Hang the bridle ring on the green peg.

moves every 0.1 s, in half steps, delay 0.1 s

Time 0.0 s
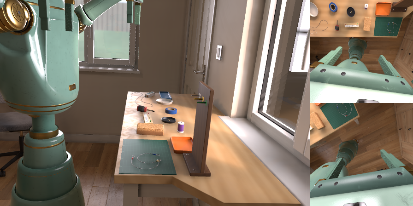C515 R436501426500600499483499401110e365434419 L481491512500600500483500401110e464448581

hold
B500500504
B500500514
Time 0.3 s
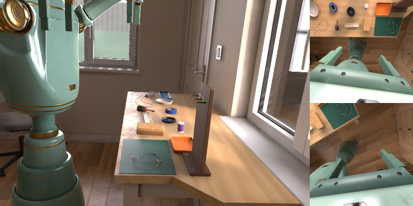C515 R436501426500600499483499401110e365434419 L481491512500600500483500401110e464448581

B500500528
L500500503 B500500542
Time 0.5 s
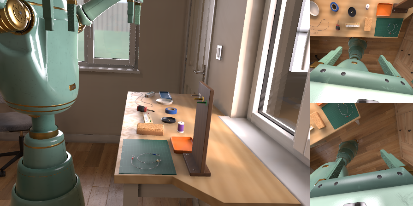C515 R439501428500600499486499401110e367434419 L481491515500600500486500401110e463448582

R500498503 B500500553
B500500563
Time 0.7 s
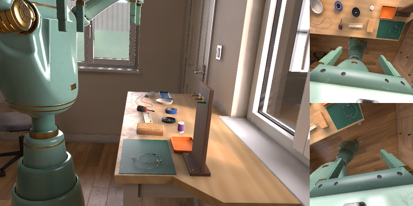C515 R446501432500600499493499400110e374434418 L482491522500600500493500400110e460448587

B500500570
B500500575
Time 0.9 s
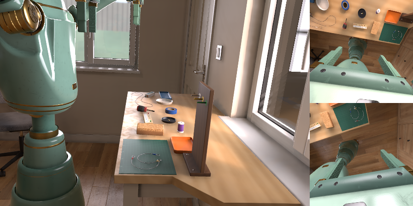C515 R455500439500600499503499400110e384434418 L483491532500600500502500400110e455448594

B500500575
B500500573
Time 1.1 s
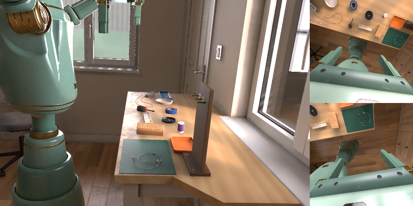C515 R465500448500600499514499401110e396434420 L482491544500600500513500401110e447448602

B500500568
R498500499 B500500560
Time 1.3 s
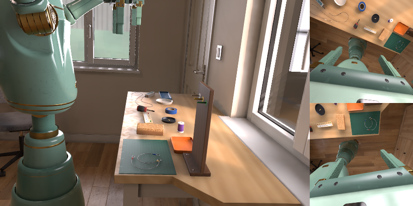C515 R474500458500600499524499403110e409434422 L480491555500600500524500403110e439448609

B500500550
B500500538
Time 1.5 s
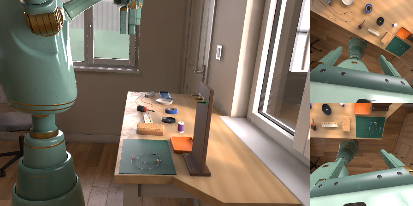C515 R479501466500600499532499405110e418434425 L477491563500600500532500405110e432448614

B500500523
B500500509
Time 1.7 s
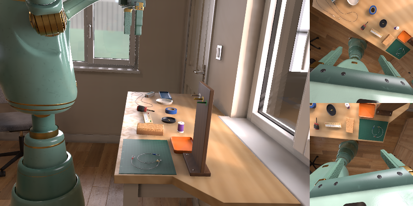C515 R483501472500600499537499407110e425434428 L476491568500600500537500407110e426448617

hold
hold
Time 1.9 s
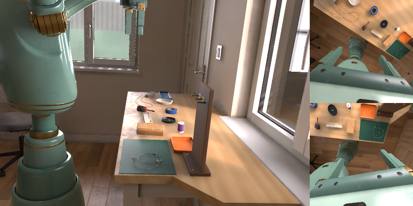C515 R483501472500600499538499407110e427434429 L475491569500600500538500407110e425448618

hold
hold
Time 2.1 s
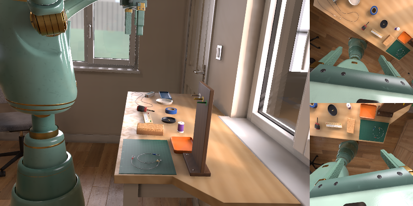C515 R483501472500600499538499407110e426434429 L475491568500600500538500407110e425448618

R506522492500494500494e519530474
R514548480500488500483e534554456
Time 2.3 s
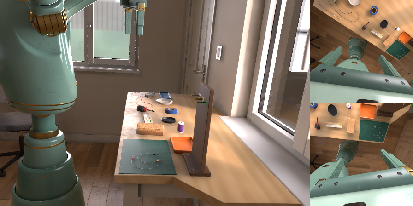C515 R483501472500600499538499408110e426434429 L475491569500600500537500407110e425448618

R524574470500482500500
R530592465500476500488
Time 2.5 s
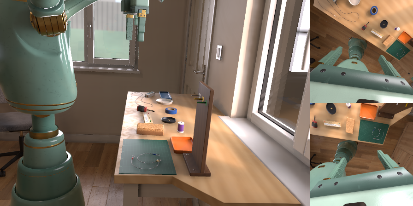C515 R485507469500600499543499410093e430440424 L475491569500600500537500407110e425448618

R531602463501474498500
R533606460501472498488
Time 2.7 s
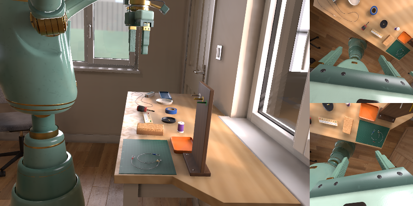C515 R489518465499600499551500414081e435447419 L476491568500600500537500407110e425448618

R535608458501472498500e532596462
R535610458500472497488e528598468
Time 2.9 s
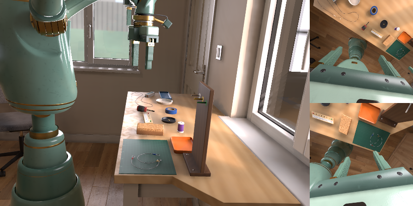C515 R492530461499600500560500420069e439456415 L475491569500600500537500407110e425448618

R535610458500472497500e522592476
R536608457500472497488e519588484
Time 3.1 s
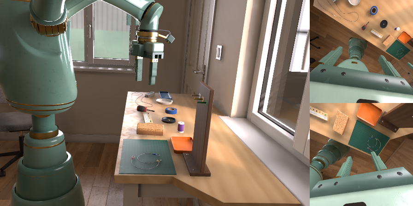C515 R496542456499600500568501426057e442467411 L476491568500600500537500407110e425448618

R536608457500472497500
R536610457500472497490
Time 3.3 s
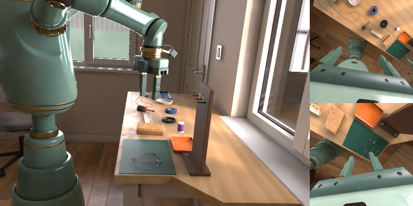C515 R499553452499600501575501434045e444476409 L476491569500600500537500407110e425448618

R536610457500474497500
R535608458498476496494
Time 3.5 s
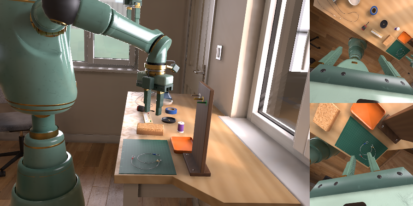C515 R503565447499600501581501442035e446486409 L475491568500600500537500407110e425448618

R531606463498480496500
R526598470498484496497
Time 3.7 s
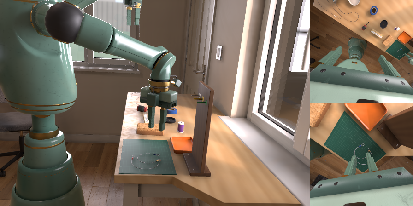C515 R507577443500600501586501449029e447496409 L476491568500600500537500407110e425448618

R520580475498488499500
R516558482498492499500
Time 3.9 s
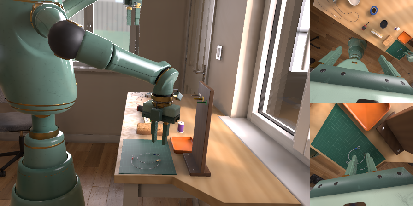C515 R509587440499600501589501454026e447506411 L476491568500600500537500407110e425448618

R510530490
hold
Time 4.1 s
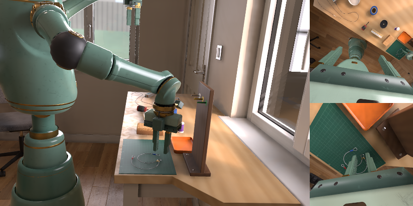C515 R510593439499600501590501456026e448512412 L476491568500600500537500407110e425448618

hold
hold
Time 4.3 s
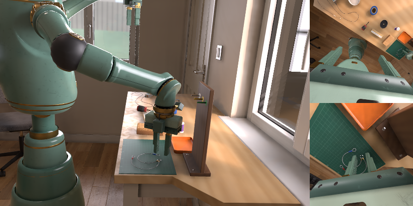C515 R510593438500600500590500456026e448513413 L476491569500600500537500407110e425448618

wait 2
R501496498
hold
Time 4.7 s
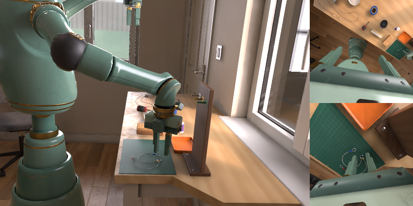C515 R510593438500600500590500456026e448513413 L476491568500600500537500407110e425448618

R500498500
hold
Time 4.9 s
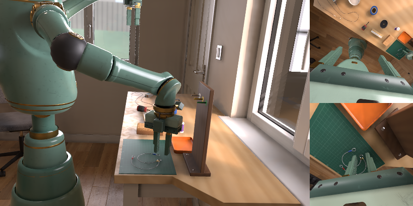C515 R511593438500600500590500456026e448513413 L475491569500600500537500407110e425448618

hold
R498500499
R497504498
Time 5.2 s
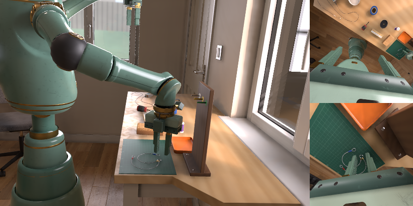C515 R511593438500600500590500456026e448513413 L476491568500600500537500407110e425448618

R496508495500498500500
R495510497
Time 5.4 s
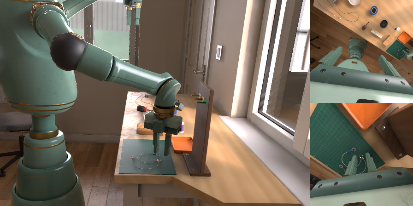C515 R510593438500600500590500456026e447513413 L475491569500600500537500407110e425448618

R495510497
R495508497
